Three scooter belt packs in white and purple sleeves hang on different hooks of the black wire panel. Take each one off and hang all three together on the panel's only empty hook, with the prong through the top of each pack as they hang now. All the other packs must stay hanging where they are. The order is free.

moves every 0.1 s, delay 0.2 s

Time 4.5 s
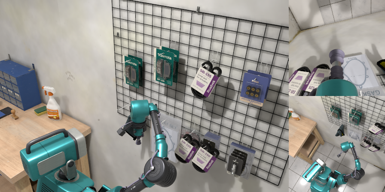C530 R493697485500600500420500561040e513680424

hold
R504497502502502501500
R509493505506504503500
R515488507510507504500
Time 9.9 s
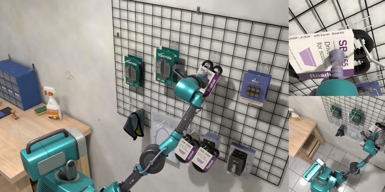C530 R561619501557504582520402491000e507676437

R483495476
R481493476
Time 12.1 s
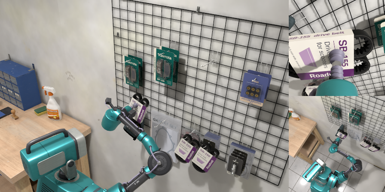C530 R488673526558505581520402493000e515688444

R468535524
R468536524
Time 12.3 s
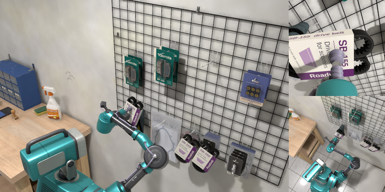C530 R481681532558505581519402493000e511687451

R468535523e471498531
R468535524e466494528
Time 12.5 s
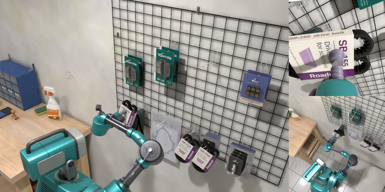C530 R474689537558506581520402493000e507688459

R469534523500500500500e466496526
R475529519e469498522
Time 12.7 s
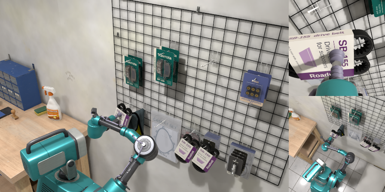C530 R467697543558506581519402493000e501688466

R482521514e478502516
R490511507
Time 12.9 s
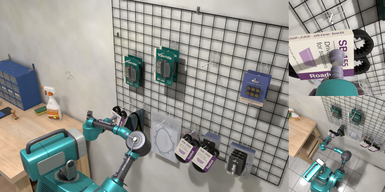C530 R460704548558506581519402493000e493687472

hold
R500499500
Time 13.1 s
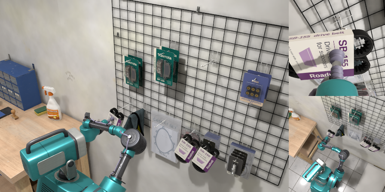C530 R457708550558506581520402493000e488687476

hold
R500500502
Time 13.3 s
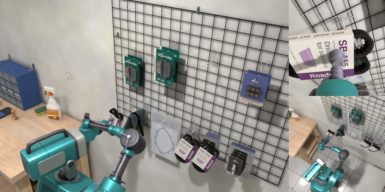C530 R456708551558506581520402493000e487688477

R502501510500501500500
R505502519501502499500
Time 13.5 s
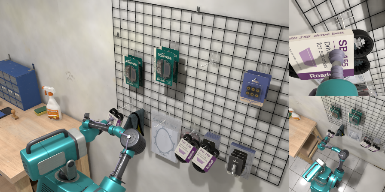C530 R456708551558506581520402493000e487688477

R508503521
R511504519500500500500
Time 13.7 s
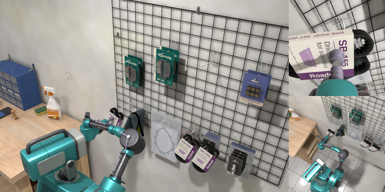C530 R457709554559506580519402493000e487688477

R513505517
R514504518
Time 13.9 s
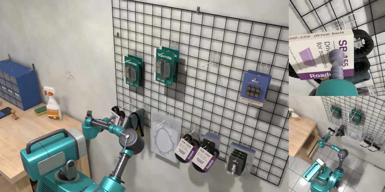C530 R459709558560505580519402492000e486690479

R516504521
R518503524
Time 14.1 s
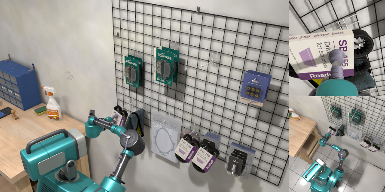C530 R462711562560505580519402492000e486692480

R521503527e498507506
R521504528e493502505
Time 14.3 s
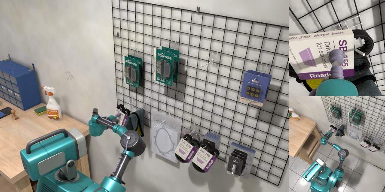C530 R466711567560505580519402492000e487694481

R516506521e494502504
R509508512
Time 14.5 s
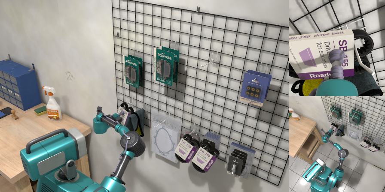C530 R471712573560505580519402492000e487696482

R504504505
hold
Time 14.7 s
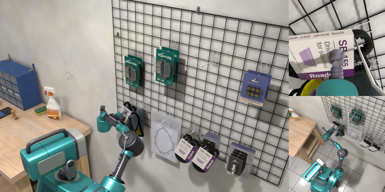C530 R474714577560505580519402492000e485696483

hold
R500500500
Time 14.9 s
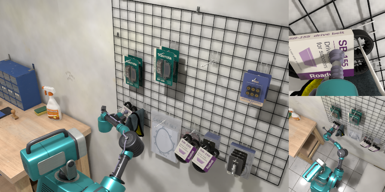C530 R475715578560505580519402492000e485697484

R500500500500500500530
hold
hold
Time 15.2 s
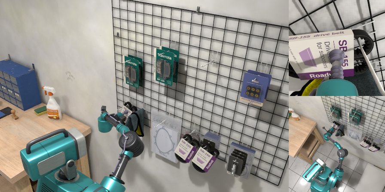C530 R475715578560505580519402492000e485697484

hold
hold
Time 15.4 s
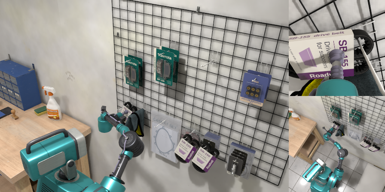C530 R475715578560505580519402492040e485697484

hold
R499500498
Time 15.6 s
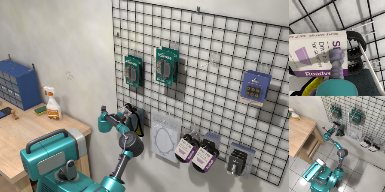C530 R475715578560505580519402492040e485697484

R492500489
R484500478
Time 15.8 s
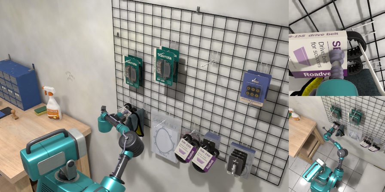C530 R474715578560505580519402492040e485697484

R477500469
R474499464
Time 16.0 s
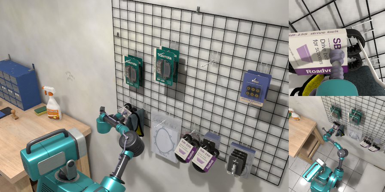C530 R472715575559505580519402492040e485696483

R481499460
R493499459
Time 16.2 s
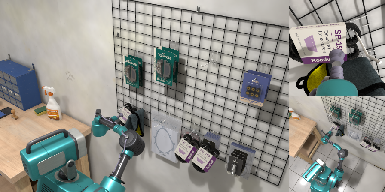C530 R467715568559505580519402492040e486694481

R514497461499500501500
R531496464499500502500
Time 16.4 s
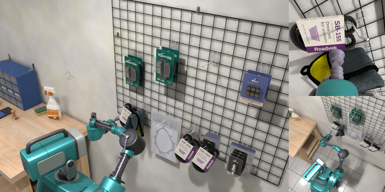C530 R463714559559505580519402492040e487691479

R540496466
R543497467e535495460
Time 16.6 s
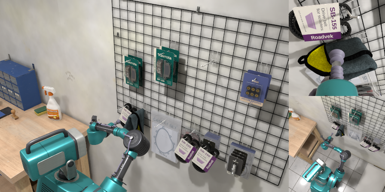C530 R467714550559506581520402493040e491688474

R543497468e534497456
R543497468499500501500e531501454
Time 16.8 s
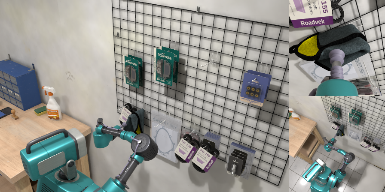C530 R476713543559507581521402493040e499687466

R542497468
R542498468
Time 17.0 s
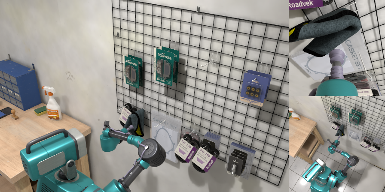C530 R486712536559507581521402493040e507686457

R542498469
R542499468e520516444
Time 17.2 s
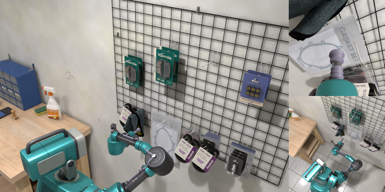C530 R495712528558508581521402494040e513687446

R542499468e518525443
R542500468e515534445
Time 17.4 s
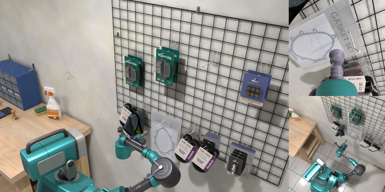C530 R504711521558508581521402494040e519691434

R542501468
R542501468e503537448
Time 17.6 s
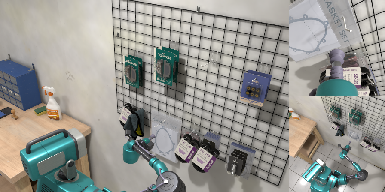C530 R513711514559508581521402494040e523696421

R542502468
R542502469
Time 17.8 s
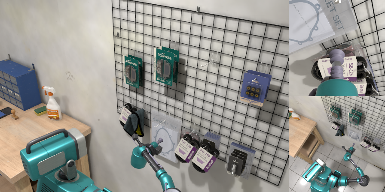C530 R522711507559508581521402494040e525704409

R534503475500500501500
R525503482
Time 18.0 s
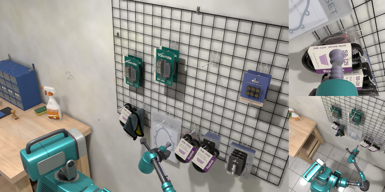C530 R532712500559508581521402494040e525712398

R514501490
hold
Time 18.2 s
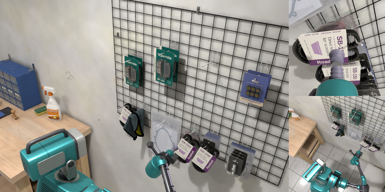C530 R538713494559508581522403494040e523718390

hold
hold
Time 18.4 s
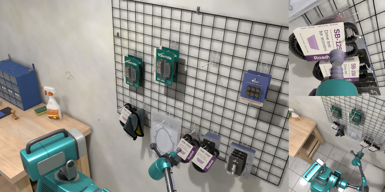C530 R541713493559508581522403494040e521720387

hold
R508504510501500500460
R515506520501500499500
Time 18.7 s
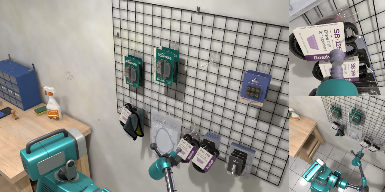C530 R541713493559508581522403494040e521720387

R517506524501499499500
R515505522
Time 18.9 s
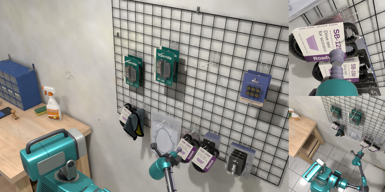C530 R542713494559508581522403493040e522720388

R512503517
R508501512
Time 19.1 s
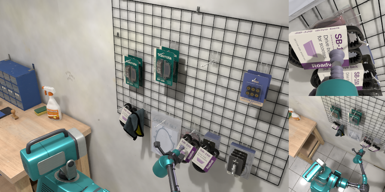C530 R546715500558507581521403493000e524718392

R504500506
hold
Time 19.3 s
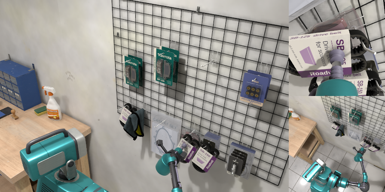C530 R549715504558507581521403493000e525717396

hold
R499496499
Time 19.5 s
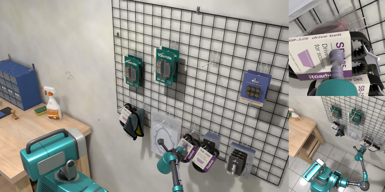C530 R550715505558507581521403493000e525716398

R497493496
R492493489
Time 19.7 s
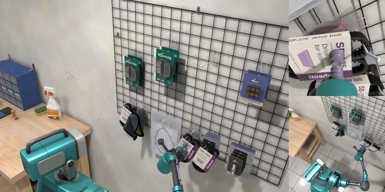C530 R550715505558506581521403493000e525716398

R487494482500501500500
R484494478
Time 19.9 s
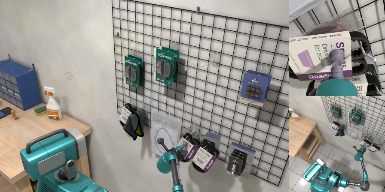C530 R549714505558507581521403493000e525716397

R481493478
R475494482
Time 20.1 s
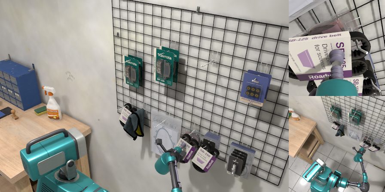C530 R547713501559507581521403493000e524717394

R468495490
R462496506
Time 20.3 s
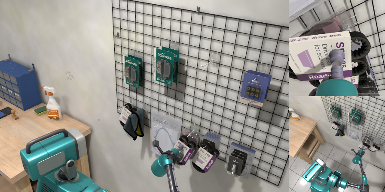C530 R542711496559507581521403493000e523719390

R458497522
R457498530e509466547
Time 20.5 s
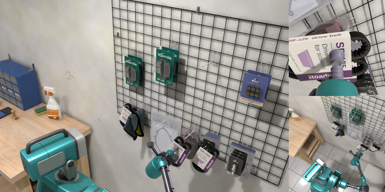C530 R535710493559507581521403492000e522719388

R458497531e504463553
R458497531
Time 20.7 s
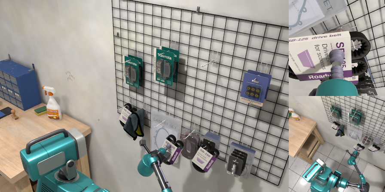C530 R526710498559507581521403493000e524714395

R458498532
R458498532
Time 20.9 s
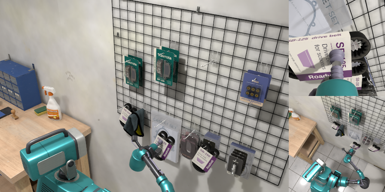C530 R517709505559507581521403492000e525706406

R458499531e483477560
R459499531e476476556
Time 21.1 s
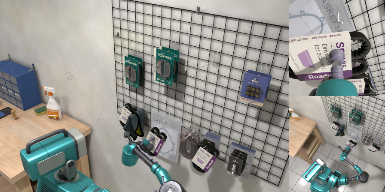C530 R508709512559507581521403493000e525700420

R458499531500500499500e472478553
R458499530e469484551
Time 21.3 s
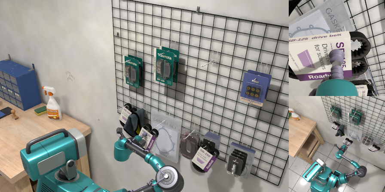C530 R499708519559507581521403493000e522695433

R458499530
R458500530500500500500
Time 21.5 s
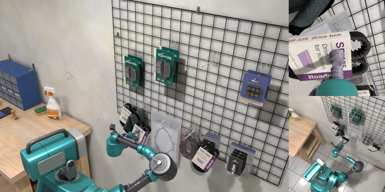C530 R490708526559506580521402493000e516690445

R457499530
R458499531
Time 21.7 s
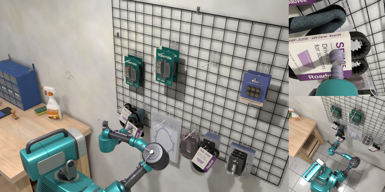C530 R480708533559506580521402493000e509688456

R460500530e461499532
R467499524e464495522
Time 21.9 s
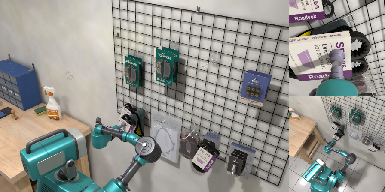C530 R471708539560506580521402492000e501687465

R475498518
R487499509
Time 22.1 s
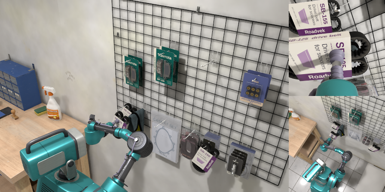C530 R462708546560507580521402492000e492687473

hold
R501500500
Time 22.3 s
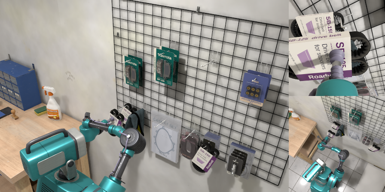C530 R456708551560506580521402492000e486687476

hold
R501500502
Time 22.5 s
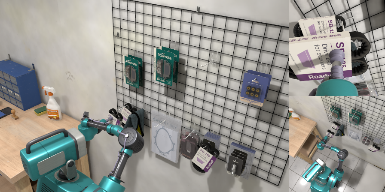C530 R455708551559506580521402492000e485687477

R503500509500501499500
R506500516
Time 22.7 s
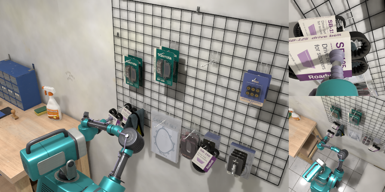C530 R455708551559506580521402492000e485687477

R508502518
R510503516501500500500
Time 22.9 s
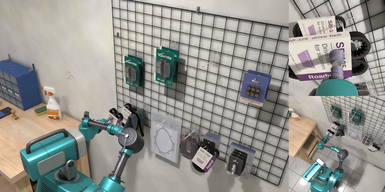C530 R456708553560506580520402492000e485687478

R511503515
R511503515
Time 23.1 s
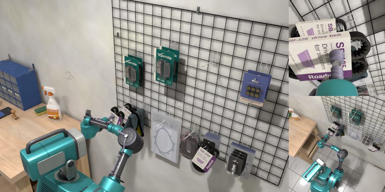C530 R458708557560506580520402492000e485689479

R512503516
R513503517
